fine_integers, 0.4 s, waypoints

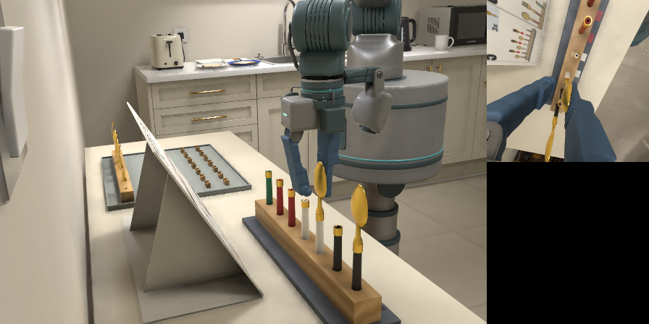R 457 529 168, 0 0 -100, -100 -1 0, 22. Base. Camera 787 1184 444, -28 -91 -30, -95 31 -4
45737,52872,16807,-22322,22056,-28,2201,0,0,0

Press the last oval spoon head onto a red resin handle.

45552,52877,17518,-22313,22042,-22,2193,8,64,0
